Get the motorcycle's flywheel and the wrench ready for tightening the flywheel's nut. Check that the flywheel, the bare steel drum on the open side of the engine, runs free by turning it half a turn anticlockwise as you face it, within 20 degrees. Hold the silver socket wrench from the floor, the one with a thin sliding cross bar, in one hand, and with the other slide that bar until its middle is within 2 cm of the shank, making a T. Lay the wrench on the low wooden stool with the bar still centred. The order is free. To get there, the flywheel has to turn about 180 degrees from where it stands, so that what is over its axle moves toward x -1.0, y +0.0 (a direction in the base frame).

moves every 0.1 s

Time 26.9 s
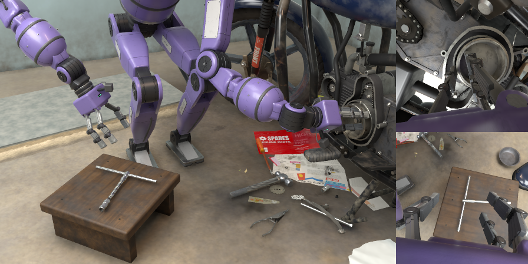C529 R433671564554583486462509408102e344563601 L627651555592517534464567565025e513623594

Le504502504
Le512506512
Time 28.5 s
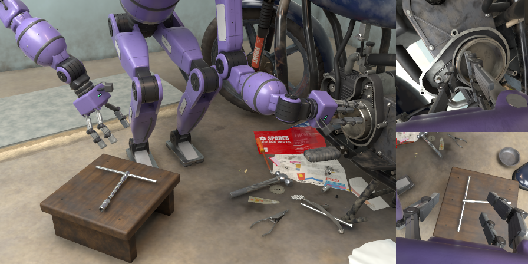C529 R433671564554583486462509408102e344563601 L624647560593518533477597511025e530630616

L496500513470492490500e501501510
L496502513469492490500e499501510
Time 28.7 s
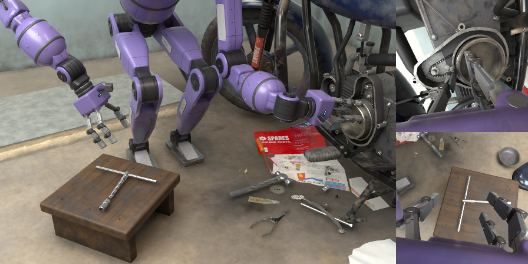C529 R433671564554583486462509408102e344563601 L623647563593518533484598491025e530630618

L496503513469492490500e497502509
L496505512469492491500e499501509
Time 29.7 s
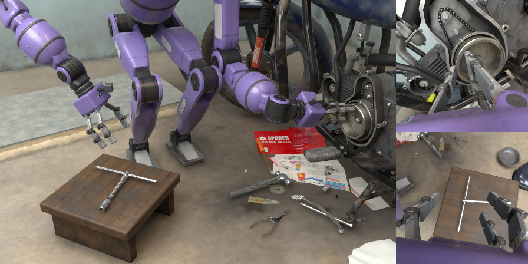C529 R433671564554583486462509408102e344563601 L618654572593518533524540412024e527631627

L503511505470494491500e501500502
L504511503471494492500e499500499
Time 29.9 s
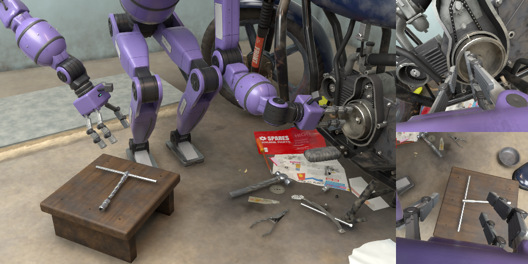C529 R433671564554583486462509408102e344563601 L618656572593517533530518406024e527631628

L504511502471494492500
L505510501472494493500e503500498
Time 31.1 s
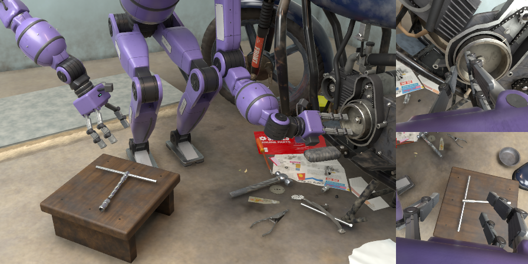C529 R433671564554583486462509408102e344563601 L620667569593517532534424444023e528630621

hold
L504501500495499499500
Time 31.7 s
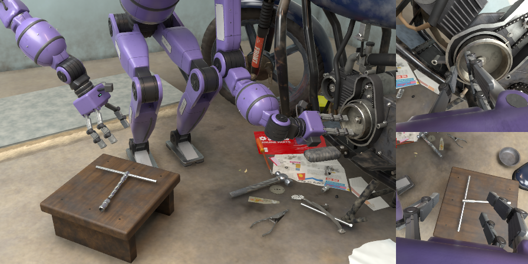C529 R433671564554583486462509408102e344563601 L620668568593518532532417454023e528630620

L504501500
hold
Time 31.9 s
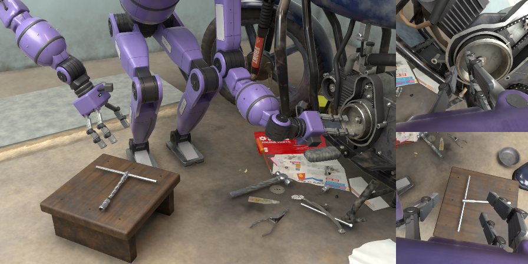C529 R433671564554583486462509408102e344563601 L620668568593518532532416455023e528630620

hold
L500500500500500500500
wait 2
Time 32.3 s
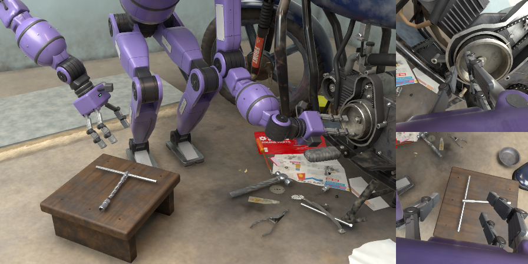C529 R433671564554583486462509408102e344563601 L620668568593518532532416455023e528630620

hold
L500500500500500500513
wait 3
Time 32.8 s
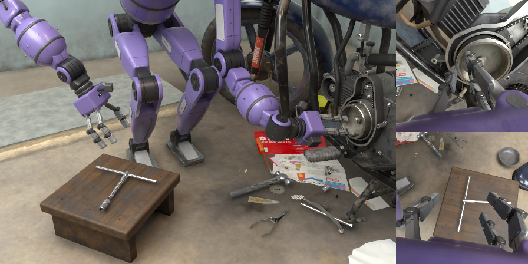C529 R433671564554583486462509408102e344563601 L620668568593518532532416455023e528630620

hold
hold
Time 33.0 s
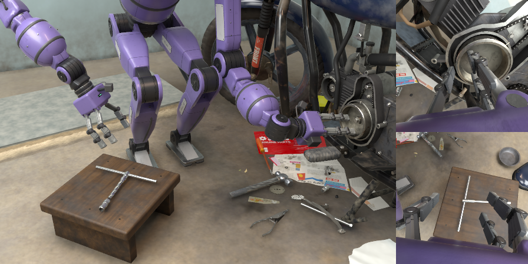C529 R433671564554583486462509408102e344563601 L620668568593518532532416455037e528630620

L498500499
L495500497499500500500e503500501
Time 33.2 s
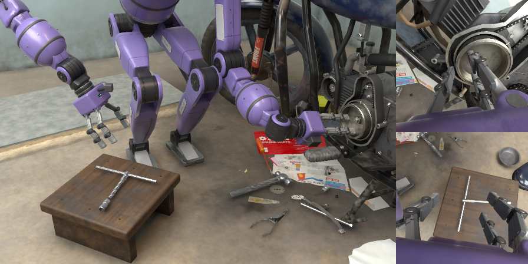C529 R433671564554583486462509408102e344563601 L620668568593518532532416455037e528630620

L489499495e503500501
L480498493501500501500e502500501
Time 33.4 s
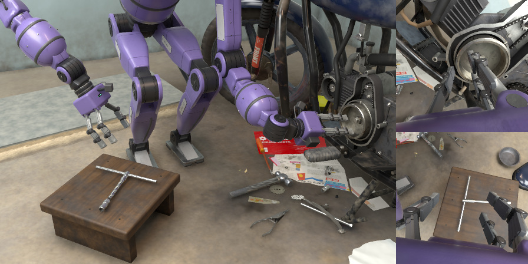C529 R433671564554583486462509408102e344563601 L618668567593518532531416456037e529630620

L473494492504500502517e499500501
L471485495509500503500e496501503
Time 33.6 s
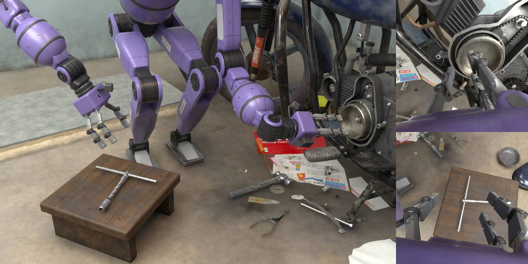C529 R433671564554583486462509408102e344563601 L612667565593519532533417454037e529630621

L471479498513499505531e499501506
L472477500514499506500e499501505
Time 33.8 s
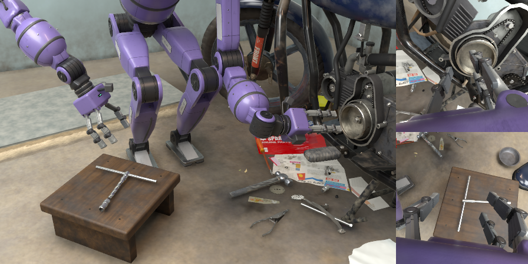C529 R433671564554583486462509408102e344563601 L605662564592519534536423447054e528631622

L473477500515500506529e498500503
L473477500515500506500e498500502
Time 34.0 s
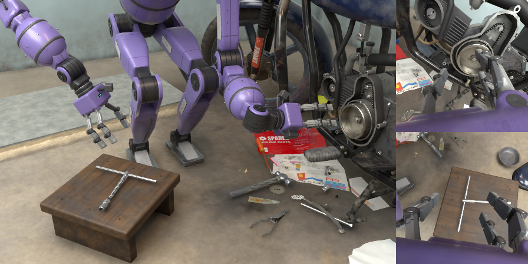C529 R433671564554583486462509408102e344563601 L599657564591520536539432438076e527631623

L475478501514499505514e501500500
L481483501511499504500e500500499
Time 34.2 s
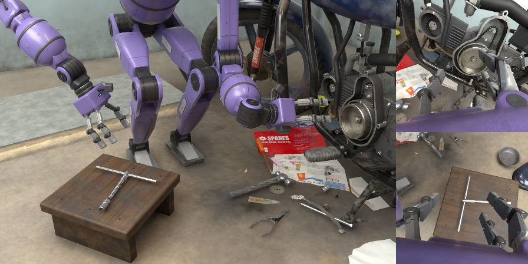C529 R433671564554583486462509408102e344563601 L593652564590520538542440432089e527631624

L488488500507499503500
L494494500
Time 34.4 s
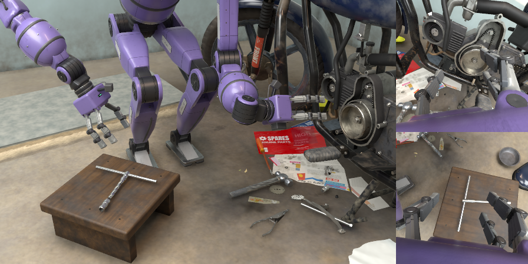C529 R433671564554583486462509408102e344563601 L590650564589520540544445429090e527631623

L498499500501500500500
hold
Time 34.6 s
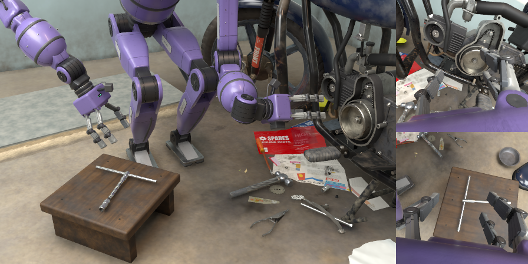C529 R433671564554583486462509408102e344563601 L590649564589520540544446428090e526631623

L501500500
hold
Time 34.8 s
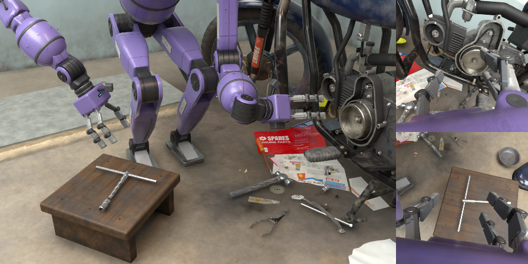C529 R433671564554583486462509408102e344563601 L590649564589520540544446428090e526631623

hold
hold
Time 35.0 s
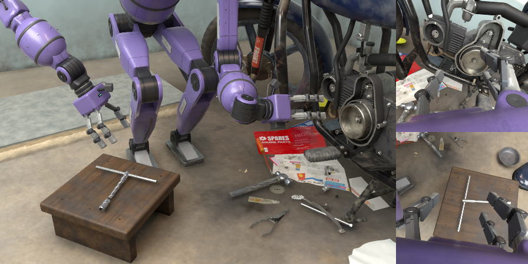C529 R433671564554583486462509408102e344563601 L590649564589520540544446428090e526631623

hold
hold
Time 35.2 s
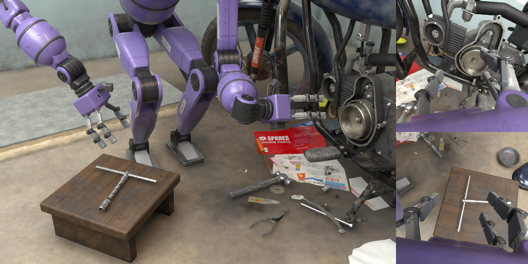C529 R433671564554583486462509408102e344563601 L590649564589520540544446428090e526631623

hold
hold
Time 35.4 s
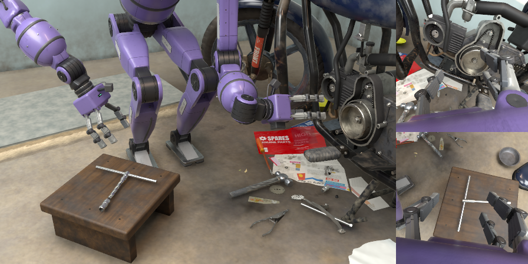C529 R433671564554583486462509408102e344563601 L590649564589520540544446428090e526631623

done
